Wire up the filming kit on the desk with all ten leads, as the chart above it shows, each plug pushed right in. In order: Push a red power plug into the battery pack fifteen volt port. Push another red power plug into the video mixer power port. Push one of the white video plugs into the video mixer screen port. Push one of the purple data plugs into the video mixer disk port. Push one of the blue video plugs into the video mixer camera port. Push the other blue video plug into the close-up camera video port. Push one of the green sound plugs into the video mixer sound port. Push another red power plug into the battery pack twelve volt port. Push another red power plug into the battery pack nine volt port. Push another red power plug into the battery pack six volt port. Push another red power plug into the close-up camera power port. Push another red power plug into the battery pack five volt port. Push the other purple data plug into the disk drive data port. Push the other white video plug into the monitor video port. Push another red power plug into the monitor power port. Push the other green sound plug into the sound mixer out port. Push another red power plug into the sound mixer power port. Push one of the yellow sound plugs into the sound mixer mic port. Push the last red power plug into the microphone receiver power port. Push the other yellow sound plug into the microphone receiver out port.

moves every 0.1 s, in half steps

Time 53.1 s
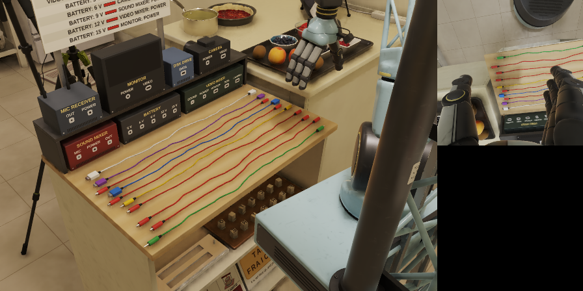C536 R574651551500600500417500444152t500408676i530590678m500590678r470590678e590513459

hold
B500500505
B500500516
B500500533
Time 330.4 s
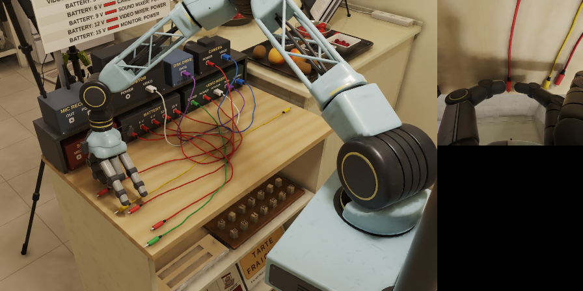C536 R417704480497598482574490433014t500481658i530625657m500518660r470625657e517572500

R501534502
R501522502
R503514501
hold
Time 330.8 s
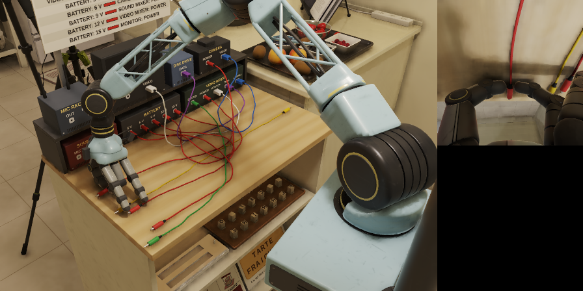C536 R417708481496598482574491433013t500481657i530625657m500518660r470625657e515575501

R502506499t500499501
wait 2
Rt500500501m500498500
Rt500503501m500495500
hold
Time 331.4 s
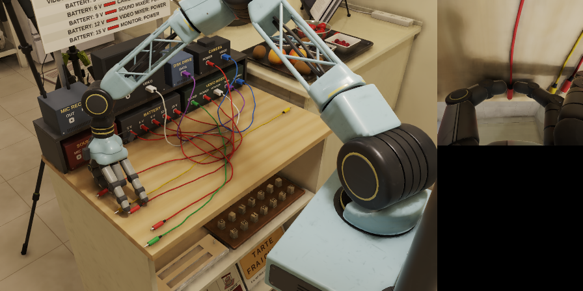C536 R417708481496598483574491433009t500483657i530625657m500515660r470625657e515575501

Rt500503501m500495500
Rt500503501m500495500
Rm500495500
Rt500499501m500498499
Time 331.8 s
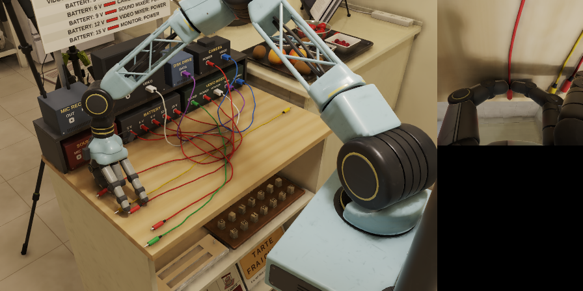C536 R417708481496598483574491433003t500485657i530625657m500511661r470625657e515575501

Rt500502499i500497502m500493496r500495504
Rt500505497i500493506m500489493r500493506
Rt500507496i500493506m500488492r500492506
Rt500508497i500492506m500488493r500492506
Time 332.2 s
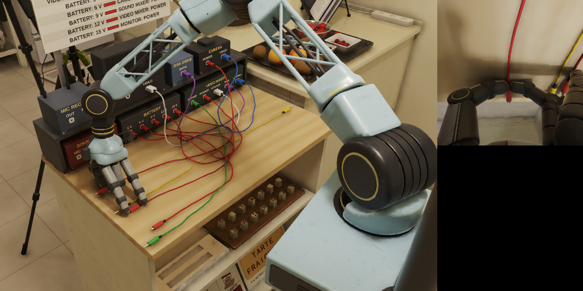C536 R417708481496598483574491433000t500485656i530620661m500508658r470618662e515575501

R501496497i500492506r500492506
R500488500i500492506r500492505
R503478501t500507497i500492506m500488493r500492505
R505470502t500505498i500492505m500491496r500492505
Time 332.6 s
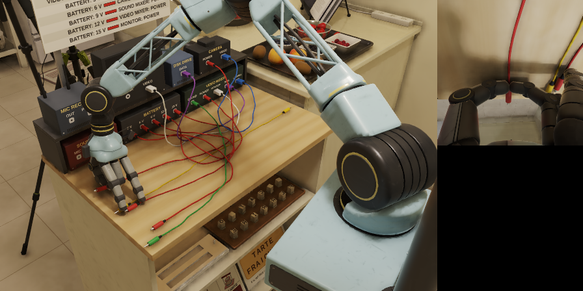C536 R418706481496598482574491433000t500487657i530611668m500508659r470608669e516574501

R513460506t500503499i500492505m500495498r500492505
R517452511i500493504m500494498r500492505
R519454510i500493504r500491504
R516462509m500494497
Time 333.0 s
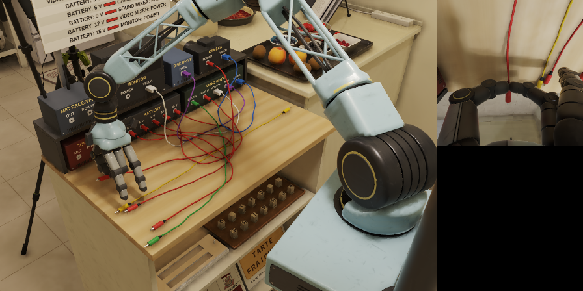C536 R421697482496598483574491433000t500486657i530602674m500507660r470597675e521568500

R510476505
R506486504t500504498i500497501r500499501
R503494501
R501496502
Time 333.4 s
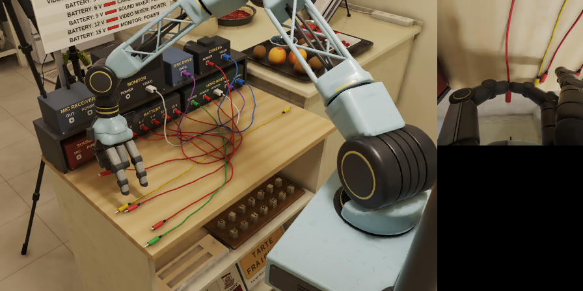C536 R422694483496598482574491433000t500486657i530598675m500507660r470595676e523565500

Ri500497501
hold
R500498500
R505488502500504500500
R510474505500510500500
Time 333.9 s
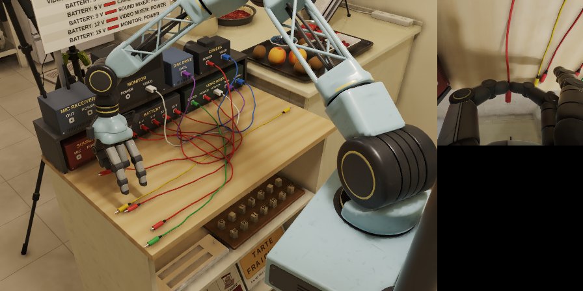C536 R422694483496598482574491433000t500486657i530595676m500507660r470595676e524565500

R516460509500518500500
R519452510502526499500
R520448514502534499500t500505498m500493496
R523446515502538499500m500492495
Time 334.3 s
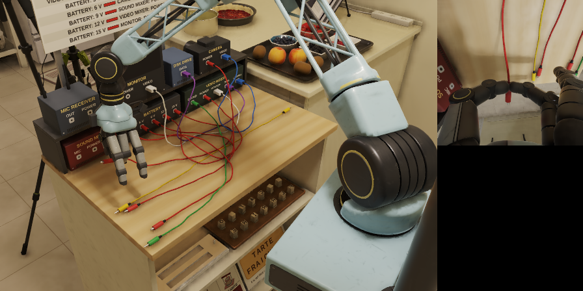C536 R426684486493599484560492421000t500486658i530595676m500507660r470595676e529556496

R524446519501540497500t500506497m500491495
R525448521501540497500t500507496m500489493
R523450521501540497500t500508496m500488493
R523454523502540499500t500509495m500486492
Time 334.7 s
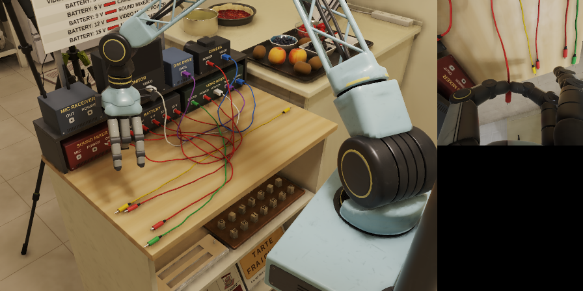C536 R431673490490599488535492407000t500487658i530595676m500507660r470595676e536545489

R521456522502540499500e526460471
R522458524501540497500
R523464528501540497500t500509495m500486491
R523468528501540497500
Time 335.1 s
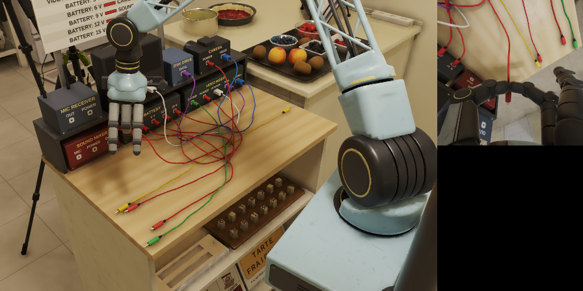C536 R435665495488599492507493400000t500487658i530595676m500507660r470595676e541536483

R521474528501540497500
R520480531501540497500
R521488533501540497500
R521490535501540497500
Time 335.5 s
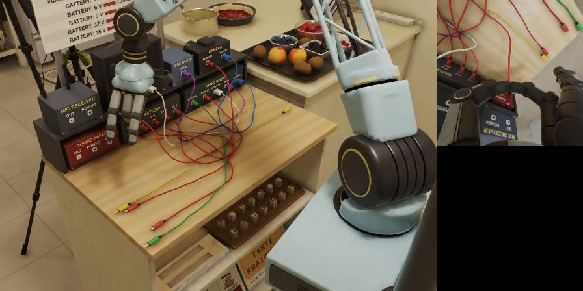C536 R439661501488599496478494403000t500487658i530595676m500507660r470595676e542531478

R520494537501540497500
R518498543501540497500
R516502545501540497500
R513502546499540498500
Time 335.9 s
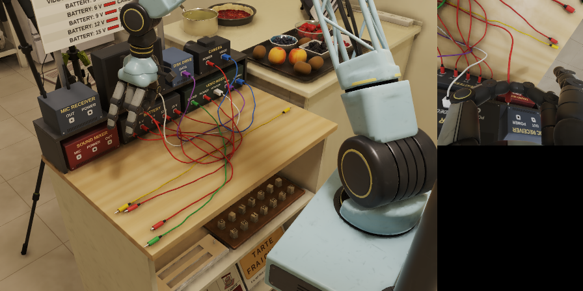C536 R443660509489599499454494411000t500487658i530595676m500507660r470595676e542530475

R508504550499540498500
R504506556501538497500
R495516557501528497500
R488522554502516499500
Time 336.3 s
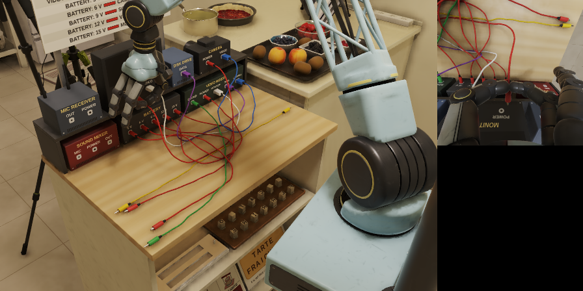C536 R444661520491600502431495427000t500487658i530595676m500507660r470595676e539532477

R484530544
R485530529t500508495i500499500m500487492
R488524515t500507496m500488493r500499500
R491512510m500490494
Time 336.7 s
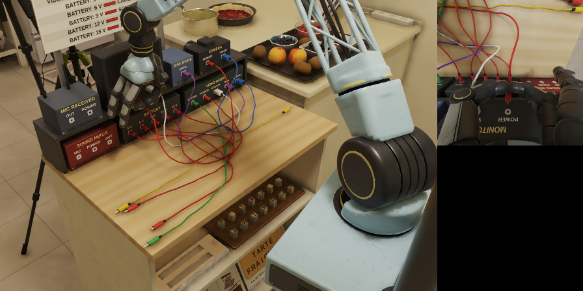C536 R440668528491600502428495431000t500487658i530594676m500507660r470594677e535538482

R496506506t500504498i500499501m500493496
hold
R500500500500502500500i500500501
hold
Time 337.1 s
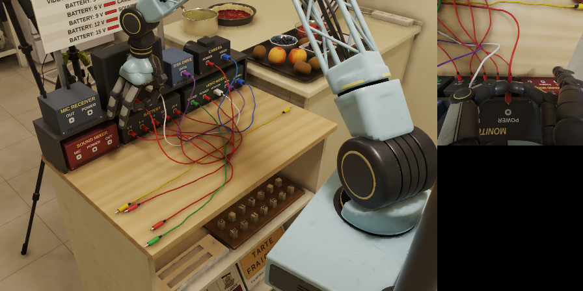C536 R440668528491600502428495431000t500487658i530594677m500507660r470594677e534539482

R500500500
hold
R498500501
R494500507i500501499r500501500
R487500511
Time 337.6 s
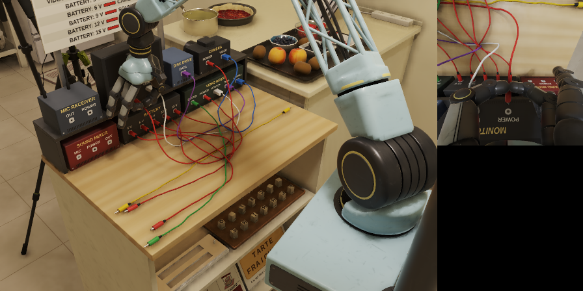C536 R439668529491600503428495431000t500487658i530594677m500507660r470594676e533539483

R483500517
R482500515
R484502514
R487502511
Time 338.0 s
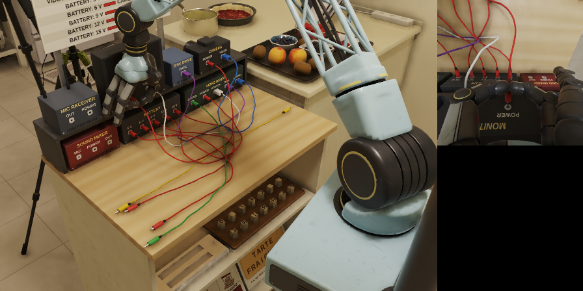C536 R435669532491600502428495431000t500487658i530595676m500507660r470595676e531542485

R489504510
R491504510
R493506509
R494502507
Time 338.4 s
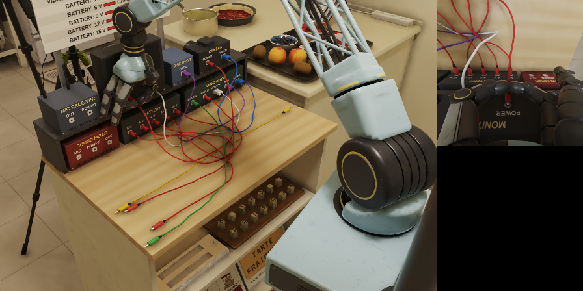C536 R434670534491600502428495431000t500487658i530595676m500507660r470595676e529544486

R497498503501498502500
R499494503503496503500
R499492504503496503500
R499488503503496503500t500506497i500499500m500492495
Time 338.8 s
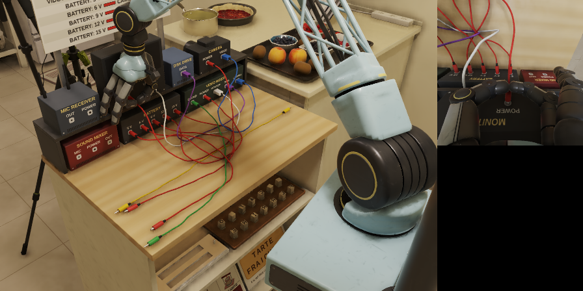C536 R433669535490599503429495430000t500487658i530595676m500507660r470595676e530544486

R499488503503496503500t500507496m500490494
R499486504503496503500m500489493
Rt500509495m500487492
R497494503t500510494m500486491
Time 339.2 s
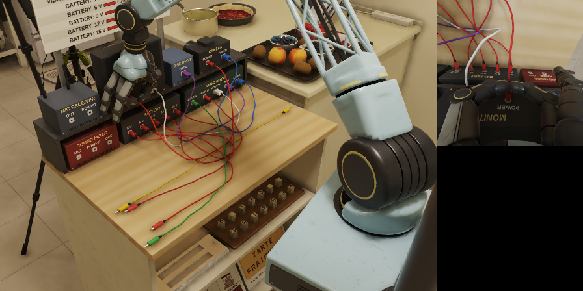C536 R434667535488599504431495428000t500487659i530594676m500507661r470595676e531542485

Rm500485491
Rm500485490
R497496503503498501500
R494494507504496505500
R488490509507492506500
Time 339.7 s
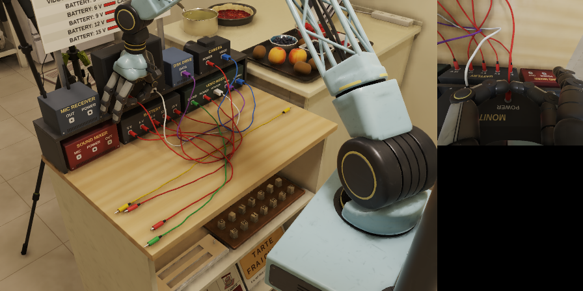C536 R433667535488599505431495427000t500487659i530594676m500507661r470595676e532542485

R487488511507492506500
R483490513
R487492511
R487494511
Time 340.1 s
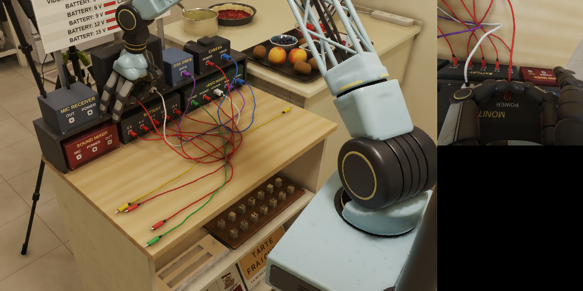C536 R433667536486599506434495425000t500487659i530594676m500508661r470595676e532542485

hold
hold
hold
R494492507
R496494501i500501500
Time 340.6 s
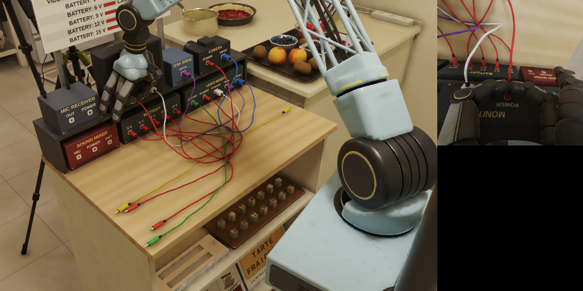C536 R433667536485599507434495425000t500487659i530594676m500508661r470595676e532542485

R498494501t500507495i500508496m500490493r500508496
Rt500499498i500520489m500501497r500517491
Rt500494499i500522487m500509499r500521488
Rt500494499i500520486m500510500r500516489
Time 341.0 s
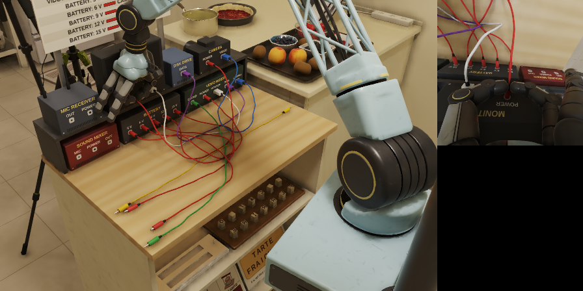C536 R433667536485599507434495425005t500484658i530615665m500512659r470613666e533541485

Rt500494499i500513490m500509501r500512491
Rt500495500m500504501r500510492
R501500502t500497500m500501500
R502498499t500500501
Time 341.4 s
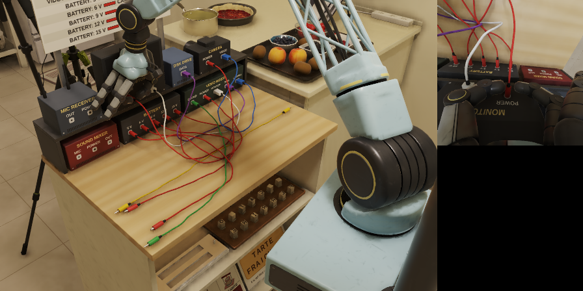C536 R432666536485599507434495425016t500479658i530625657m500518660r470623658e533541485

R501490497t500501500
R504482494
R512480485
R520482473
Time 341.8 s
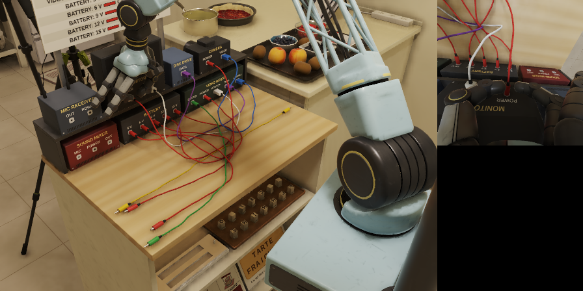C536 R434663534484599507434495425015t500480658i530625657m500518660r470623658e534539483

R528478454
R532476435500496500500e536456465
R536478417498484501500
R538486405498472501500
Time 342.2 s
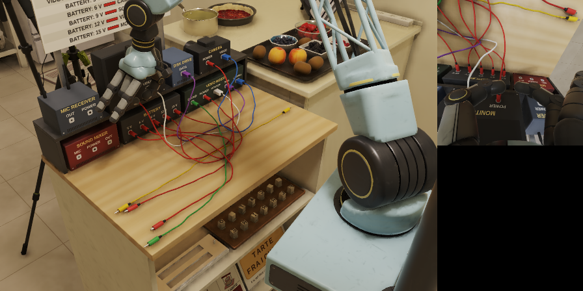C536 R441659520483598506440495420015t500480658i530625657m500518660r470623658e541531477

R535492402498464501500
R530494402497460499500
R526496408497460499500
R525496410496460499500
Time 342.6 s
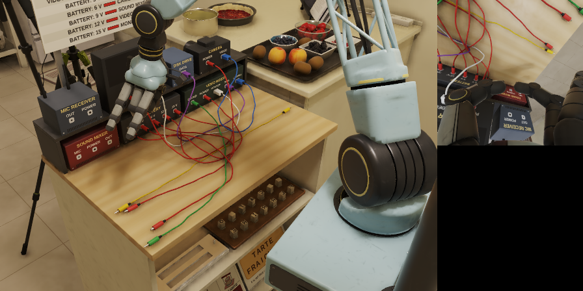C536 R447658501482598502464495407015t500480658i530625657m500518660r470623658e549524470

R523498411496460499500
R522500415497460499500
R520504416497460499500
R518504417496460499500
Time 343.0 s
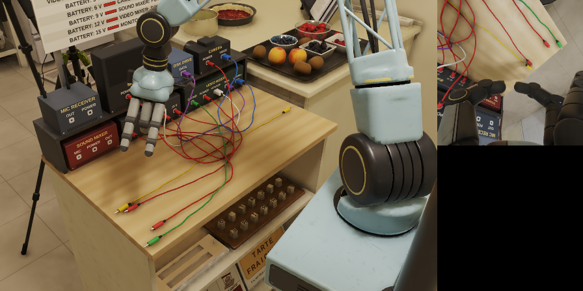C536 R452658483483598496491494401015t500480658i530625657m500518660r470623658e554521467

R518502417496460499500
R518502417497460499500
R518502417497460499500
R517502417497460499500
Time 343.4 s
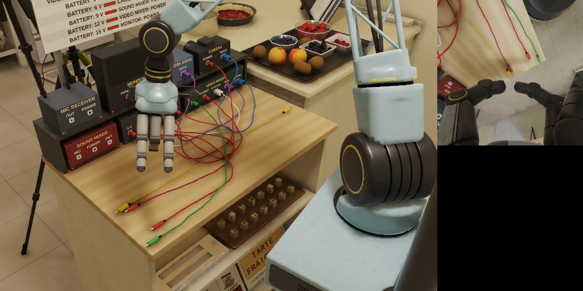C536 R456658467485598491516493402015t500480658i530625657m500518660r470623658e557519465

R515506418497462499500
R514512416497462499500
R514526416497460497500
R514540421497460499500
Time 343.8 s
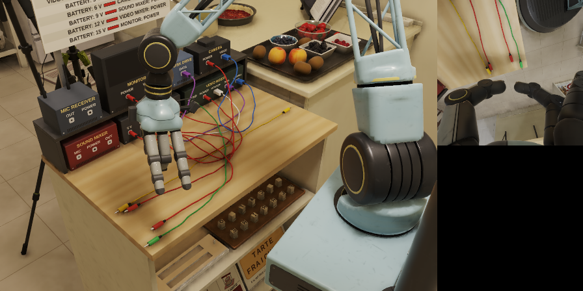C536 R460662448490599486546492412015t500480658i530625657m500518660r470623658e556520466

R510562424497462499500
R508578433497464499500
R502582452497470499500
R500576472497476499500
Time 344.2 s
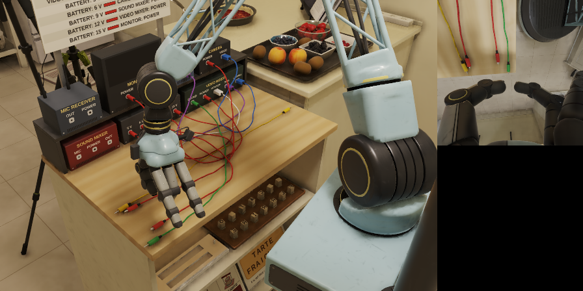C536 R461676437494598483564491424015t500480658i530625657m500518660r470623658e544527473

R500560487500486500500
R499546496500492500500
R497530499
R498518501
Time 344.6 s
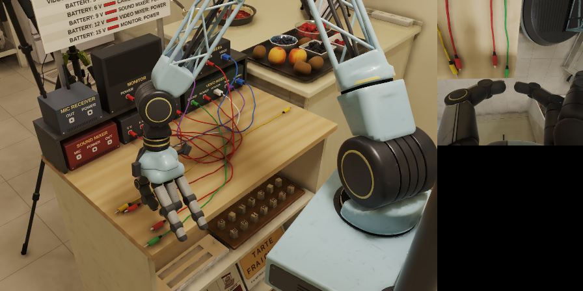C536 R461686435496598482570490429015t500480658i530625657m500518660r470623658e536533477

hold
R500502500
hold
R500502500
hold
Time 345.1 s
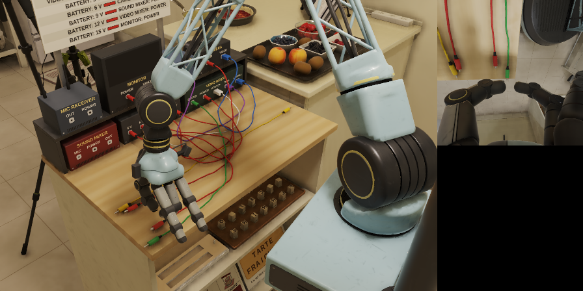C536 R460687435496598482569490429015t500480658i530625657m500518660r470623658e535533477

hold
R500508500501494502500
R499518498501488502500
R499530496503480501500
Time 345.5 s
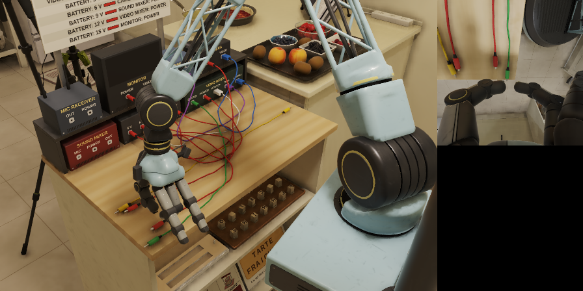C536 R460689435496598482572491432015t500480658i530625657m500518660r470623658e534534478

R497538497503474503500
R497544497503470503500
R499546498503472503500
R499548498503480503500
